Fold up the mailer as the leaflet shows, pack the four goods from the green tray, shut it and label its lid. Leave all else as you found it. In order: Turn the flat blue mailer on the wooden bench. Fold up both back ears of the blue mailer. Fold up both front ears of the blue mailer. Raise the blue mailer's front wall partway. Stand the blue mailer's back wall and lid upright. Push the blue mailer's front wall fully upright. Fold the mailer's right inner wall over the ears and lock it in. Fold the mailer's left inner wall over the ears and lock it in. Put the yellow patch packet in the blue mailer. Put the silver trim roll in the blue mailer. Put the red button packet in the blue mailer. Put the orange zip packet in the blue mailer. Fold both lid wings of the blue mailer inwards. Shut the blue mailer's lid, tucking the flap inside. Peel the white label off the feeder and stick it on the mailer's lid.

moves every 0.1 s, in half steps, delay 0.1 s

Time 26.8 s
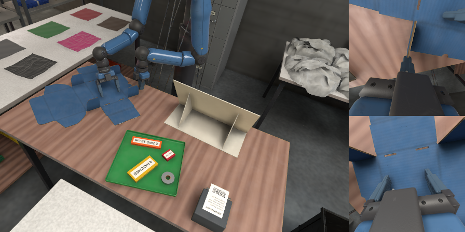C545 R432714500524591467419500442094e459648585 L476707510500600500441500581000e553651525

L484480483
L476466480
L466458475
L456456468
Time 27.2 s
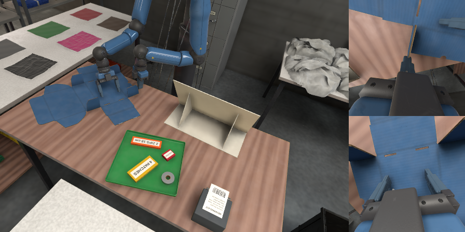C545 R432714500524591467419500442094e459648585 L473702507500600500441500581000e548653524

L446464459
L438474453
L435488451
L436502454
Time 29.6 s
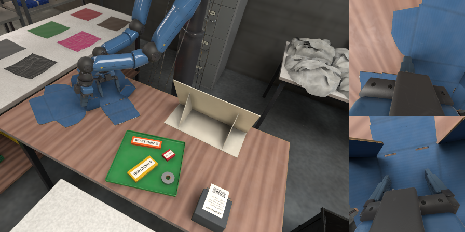C545 R432714500524591467419500442094e459648586 L407702460482597487441500581000e490641501

L528478520499500502500
L537476524499500502500
L545480530499500502500
L552486536498500504500
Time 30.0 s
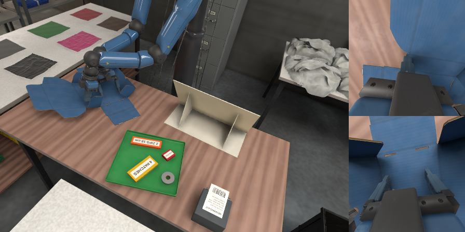C545 R432714500524591467419500442094e459648586 L413695464478596485441500581000e500646506

L553496537498500504500
L557512538500500500500
L553522537498500499500
L549530532497500501500
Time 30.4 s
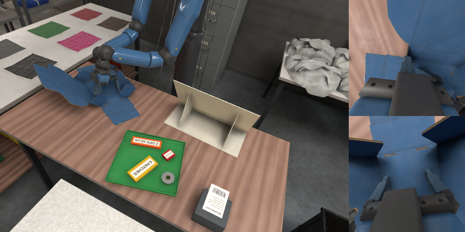C545 R432714500524591467419500442094e459648585 L424692472474595481441499581000e513652513

L539544525499500502500
L529554518
L516548508500500500500
hold
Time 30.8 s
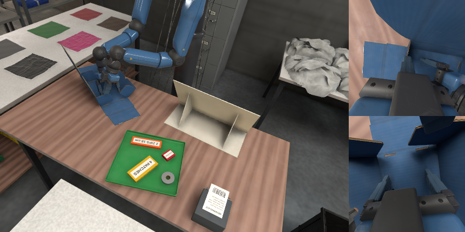C545 R432714500524591467419500442093e458648585 L433696479472594480442500581000e523653517

hold
hold
R498492513508500506460
R493452528517500510460
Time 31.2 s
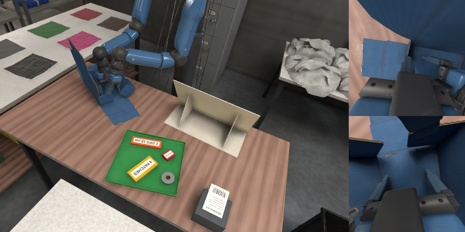C545 R432714500523592468419500442093e459649586 L433697479472594480442500581000e523654517

R483426545515500514460
R483432574517500515500
R487442591518502513500
R486446595519502511460
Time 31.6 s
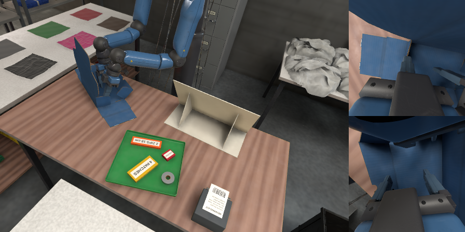C545 R429700512514597480419499441072e463651593 L431698477471593479442500581000e523653517

R482450593519502511462
R478454592519502511500
R469468594519502511500
R459486591519500511500
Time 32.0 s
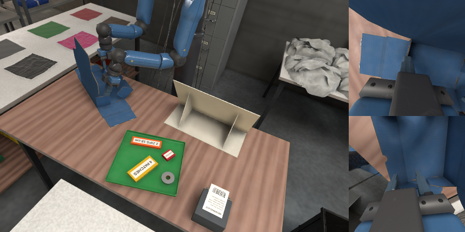C545 R425690532505600492419499441032e467653600 L432699478471593479441500581000e523653517

R467514564514500509500
R477534534509502504500
R479530508
R474520490
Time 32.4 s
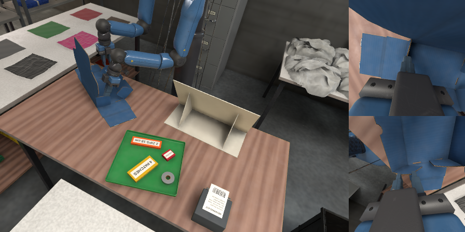C545 R419693543500600500419500441027e467653602 L432699478471593479441500581000e523653517

R466516477
R461522475
R458532476
R462538477
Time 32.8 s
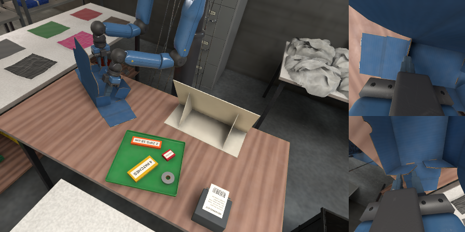C545 R411694538500600500419500441026e461651596 L432699478471593479442500581000e523653517

R468544483
R478546490
R492544498
R496534500
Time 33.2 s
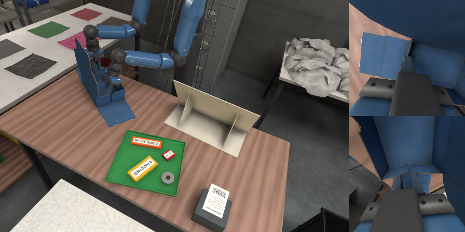C545 R405699533501600500419501441027e457649592 L432699478471593479442500581000e523653517

hold
hold
hold
L496498500504500497532
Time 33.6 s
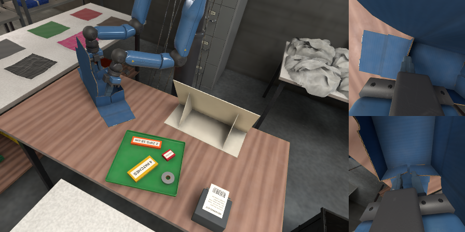C545 R405699533502600501419502441027e456649591 L432699478471593479442500581000e523653517

L496488505504500495500
L503492508511506481500
L509504509523512466500
L498512499525510461500
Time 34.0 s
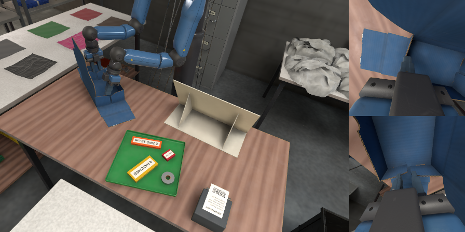C545 R405699533502600501419502441027e456649591 L434697480479597486444500583002e517652515

L485518490522504464500
L495532497515500478500
L514548509506500492500
L517558510
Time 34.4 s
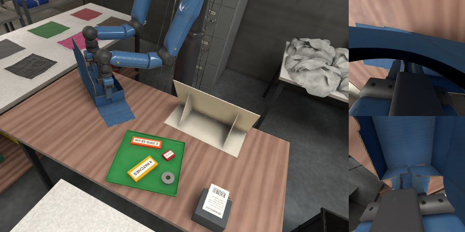C545 R405699533502600501419503441028e456649591 L434703480499600500447499584032e508650510

L510558507500500500468
R496520500 L501552503
R496510500 L496538498
R496508500 L495520497
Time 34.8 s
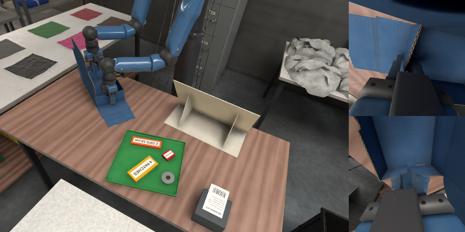C545 R405699533502600501419502441027e457649591 L436714481500600501447499585028e510651511

hold
R499510502
hold
hold
